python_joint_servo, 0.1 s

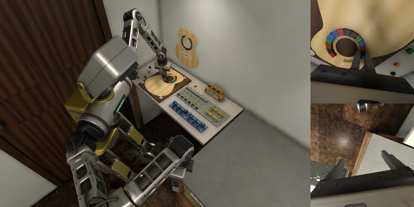R joints 106 45 -90 103 -76 99 -121, 428 -183 221, 0 0 -100, 0 100 0, 110. L joints 17 127 -79 117 -78 26 -104, 136 561 20, 0 11 -99, -100 8 0, 13. Torso joints 355. Base. Camera 476 -446 950, -26 60 -76, 95 31 -8
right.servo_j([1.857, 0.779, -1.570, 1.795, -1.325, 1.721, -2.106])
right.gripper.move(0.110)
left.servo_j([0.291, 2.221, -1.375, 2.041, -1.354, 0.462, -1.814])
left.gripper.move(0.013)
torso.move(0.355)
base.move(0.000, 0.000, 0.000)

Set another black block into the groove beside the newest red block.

right.servo_j([1.857, 0.778, -1.570, 1.794, -1.325, 1.721, -2.105])
left.servo_j([0.287, 2.217, -1.377, 2.041, -1.358, 0.460, -1.809])
left.gripper.move(0.000)
